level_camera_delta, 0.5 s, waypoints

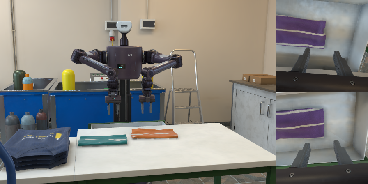R -174 474 2026, 0 100 -1, -98 0 -18, 49. L 65 475 2070, 0 100 0, 98 0 18, 49. Base. Camera 1349, 0 16 99, 100 0 0

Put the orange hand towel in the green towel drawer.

R517483448500500500500 L515482447500500500500 B500500500
